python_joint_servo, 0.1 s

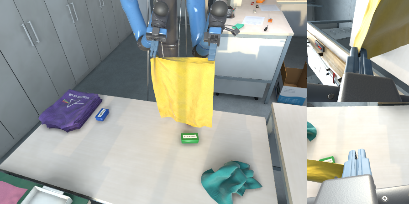R joints -48 30 115 -33 -108 17, 520 108 1288, 71 0 -71, 13 -98 12, 3. L joints 29 19 136 22 -113 -102, 516 376 1287, 70 0 -71, -71 -1 -70, 3. Torso joints 840. Base. Camera 1349 425 1713, -72 -30 -63, -32 94 -8
right.servo_j([-0.846, 0.524, 2.004, -0.583, -1.883, 0.293])
right.gripper.move(0.003)
left.servo_j([0.514, 0.335, 2.376, 0.381, -1.973, -1.789])
left.gripper.move(0.003)
torso.move(0.840)
base.move(0.000, 0.000, 0.000)

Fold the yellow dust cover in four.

right.servo_j([-0.851, 0.528, 1.995, -0.587, -1.882, 0.296])
right.gripper.move(0.006)
left.servo_j([0.522, 0.334, 2.372, 0.388, -1.968, -1.792])
left.gripper.move(0.000)
